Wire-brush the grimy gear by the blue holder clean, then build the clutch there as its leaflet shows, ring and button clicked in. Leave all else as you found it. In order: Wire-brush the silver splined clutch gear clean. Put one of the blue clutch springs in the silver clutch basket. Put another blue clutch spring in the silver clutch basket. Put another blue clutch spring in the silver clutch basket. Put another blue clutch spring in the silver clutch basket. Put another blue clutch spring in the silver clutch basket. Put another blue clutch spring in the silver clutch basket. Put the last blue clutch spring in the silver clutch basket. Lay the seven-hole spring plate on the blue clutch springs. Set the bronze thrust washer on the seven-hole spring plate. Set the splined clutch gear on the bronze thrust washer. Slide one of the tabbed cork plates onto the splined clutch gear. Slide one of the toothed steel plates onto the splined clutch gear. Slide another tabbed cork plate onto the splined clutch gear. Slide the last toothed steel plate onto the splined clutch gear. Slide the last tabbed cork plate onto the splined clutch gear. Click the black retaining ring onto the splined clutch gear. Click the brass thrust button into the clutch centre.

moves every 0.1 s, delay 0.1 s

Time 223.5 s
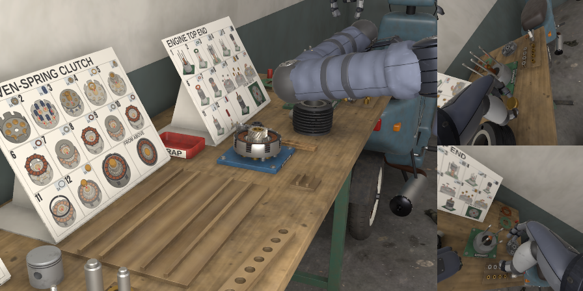C522 R594561656500600500430500571055t515512625i524581626m506582625r490540566l478539559e679555651 L590609623500600502515502401014t515473624i516433625m507456563r490459557l479459552e538578539

L469470470499493500500
L467476467499493500500r500498499
L465482466499493500500
L464486465499492500500
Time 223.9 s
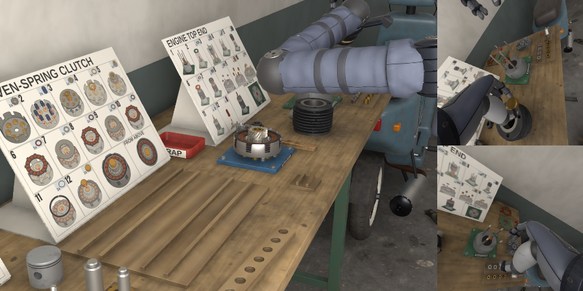C522 R594561656500600500430500571055t515512625i524581626m506582625r490540566l478539559e679556651 L576597609500600502525502403014t515473624i516433625m507455563r490457556l478458551e528573526

L463489464499492500500
L463492464499493500500e483496458
L463494464499493500500e485495455
L463496464499492500500e488497454
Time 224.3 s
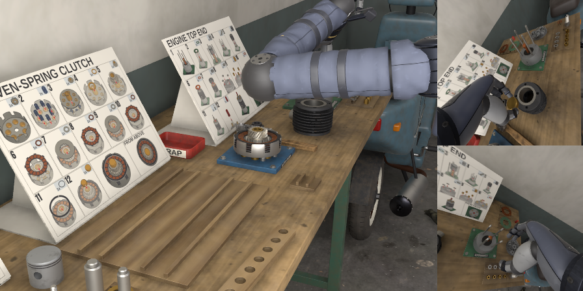C522 R594561656500600500430500571055t515512625i524581626m506582625r490540566l478539559e679555651 L560593594500600501536501407014t515473624i516433625m507455563r490457556l478458551e521571507

L463499463499492500500e491499451
L463502463499493500500
L463503464499493500500
L463506465500493500500
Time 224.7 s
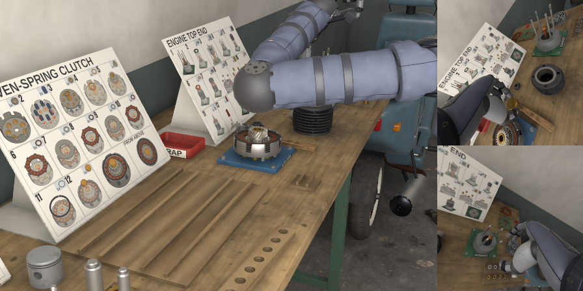C522 R594561656500600500430500571055t515512625i524581626m506582625r490540566l478539559e679555651 L543593577500600500547500412014t515473624i516433625m507455563r490457556l478458551e518571485

L464508465500493500500
L467510468499494500500
L472513473499494500500
L482516482
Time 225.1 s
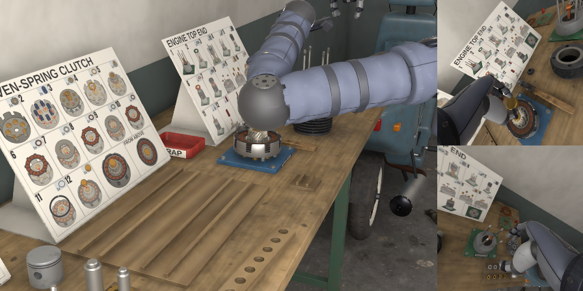C522 R594561655500600500430500571055t515512625i524581626m506582625r490540566l478539559e679555651 L528597562500600500556500417014t515473624i516433625m507455563r490457556l478458551e521571465

L491517491
L497511497500499500500
hold
hold
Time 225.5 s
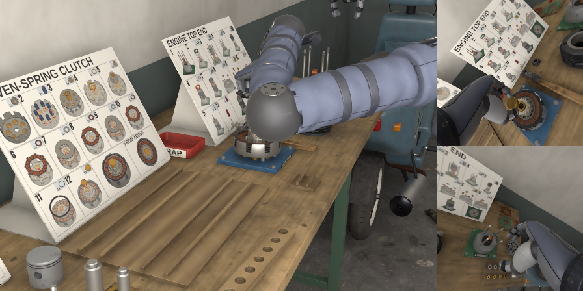C522 R594561656500600500430500571055t515512625i524581626m506582625r490540566l478539559e679555651 L524602559500600500558500418014t515473624i516433625m507455563r490457556l478458551e523572461

hold
L500506501501500501500
L500513501501500502500
L500515500501500501500
